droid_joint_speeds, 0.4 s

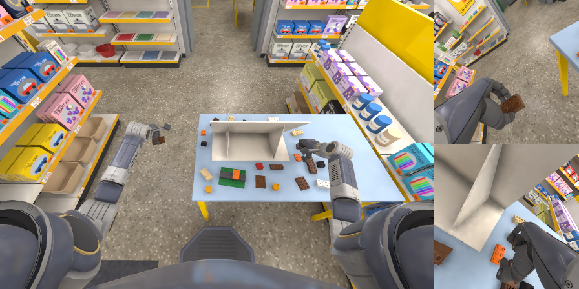R joints 67 32 -53 63 42 -50 -28, 524 -437 803, 0 1 -100, 100 0 0, 24, tips 16 19 106, 16 74 107, 6 43 74, -10 40 66, -22 39 59. L joints 48 34 -59 72 13 -58 28, 585 312 844, -1 0 -100, -96 -28 1, 25, tips 14 -27 124, 24 -67 125, 6 -67 125, -10 -43 56, -22 -41 51. Torso joints 665. Base. Head 0 56. Camera 105 0 1514, 56 0 -83, 0 -100 0

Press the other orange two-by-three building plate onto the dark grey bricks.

[-0.08, 0.05, 0.02, -0.35, 0.30, 0.17, -0.48, 0.75, 0.000, 0.000, 0.000, 0.000, 0.000, 0.000, 0.000, 0.000, 0.000, 0.000, 0.000, 0.000, 0.000, 0.000, 0.000, 0.00, 0.00, 0.00, 0.00, 0.00, 0.00, 0.00, 0.89, 0.000, 0.000, 0.000, 0.000, 0.000, 0.000, 0.000, 0.000, 0.000, 0.000, 0.000, 0.000, 0.000, 0.000, 0.000, 0.000, 0.000, 0.000, 0.000, 0.00, 0.00]
